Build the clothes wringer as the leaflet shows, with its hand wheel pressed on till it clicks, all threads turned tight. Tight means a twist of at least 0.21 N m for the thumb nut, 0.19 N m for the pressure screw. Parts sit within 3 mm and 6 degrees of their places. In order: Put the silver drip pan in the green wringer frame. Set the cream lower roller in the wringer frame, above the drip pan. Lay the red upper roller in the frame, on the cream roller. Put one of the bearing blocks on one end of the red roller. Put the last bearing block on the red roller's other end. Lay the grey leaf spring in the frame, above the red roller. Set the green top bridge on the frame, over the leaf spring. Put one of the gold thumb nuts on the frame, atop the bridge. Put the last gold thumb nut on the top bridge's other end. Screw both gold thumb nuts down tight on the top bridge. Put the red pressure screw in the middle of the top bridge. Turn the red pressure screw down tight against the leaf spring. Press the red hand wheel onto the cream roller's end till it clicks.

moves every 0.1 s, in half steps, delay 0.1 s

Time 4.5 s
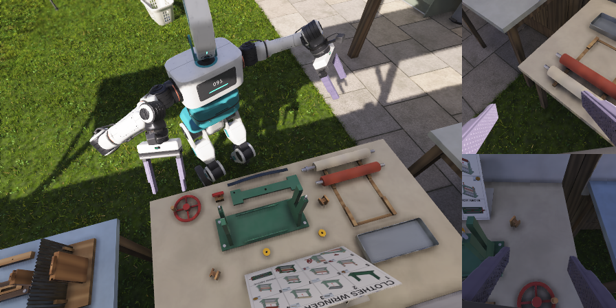C557 R432671326503579438400500495089e367658375 L603671436554579472454500411128e585656516

R500446500e504450499 L500446500e499450494
R500450500e504454499 L500448500e499454496
R500462500e500462500 L500462500e500462498
R500464500e500462500 L500464500e500462500
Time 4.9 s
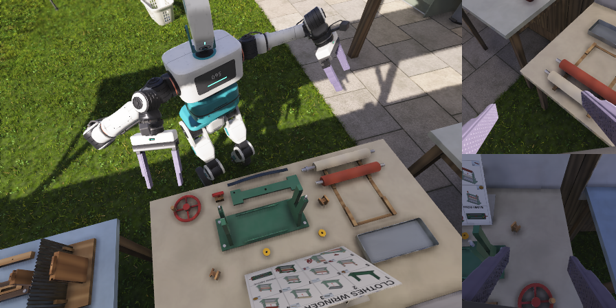C557 R432660326503579438400500495089e368648374 L603660436554579472454500411128e585647515

R500460500e500460500 L500460500e500458500
R500458500e500458500 L500458500e500458500
R500458500e500456500 L500458500e500458500
R500460500e500456500 L500460500e500456500
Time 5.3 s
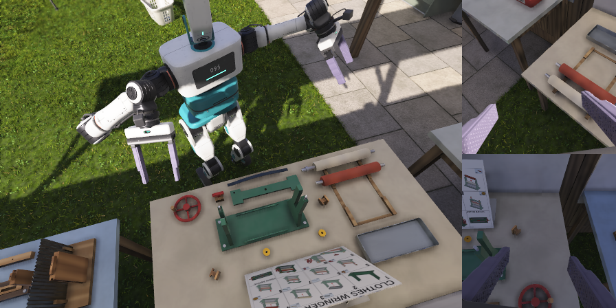C557 R432651326503579438400500495089e368639374 L603651436554579472454500411128e585637515

R500468500e495460503 L500466500e499458504
R500480500e495474503 L500480500e499472504
hold
L500500500
